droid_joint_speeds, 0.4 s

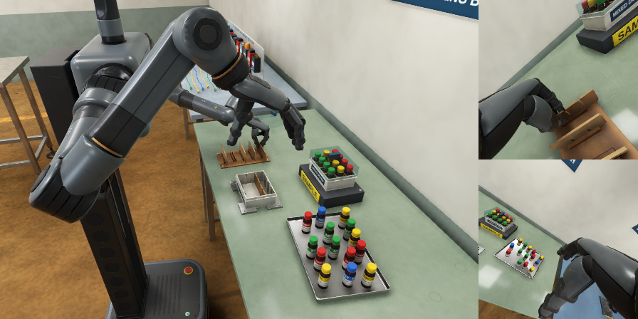R joints -16 75 57 127 88 -97 21, 401 -455 490, 0 0 -100, 100 0 0, 96, tips 17 -13 122, 29 106 123, 6 107 125, -18 107 121. L joints 3 44 -35 109 7 -61 57, 522 245 51, 0 0 -100, -99 -14 0, 0, tips 16 -37 124, 24 -54 125, 6 -54 125, -13 -40 67. Torso joints 806. Base. Camera 298 -980 797, 9 83 -56, 99 -11 -1

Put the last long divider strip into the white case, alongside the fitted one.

[0.00, -0.01, 0.01, 0.00, 0.00, 0.00, 0.00, 0.00, 0.000, 0.000, 0.000, 0.000, 0.000, 0.000, 0.000, 0.000, 0.000, 0.000, 0.000, 0.000, 0.02, 0.04, 0.06, 0.24, 0.07, -0.23, -0.02, 1.00, 0.004, -0.021, -0.006, -0.002, 0.013, -0.005, 0.000, 0.009, -0.005, 0.000, 0.000, -0.010, 0.000, 0.000, 0.000, 0.000]
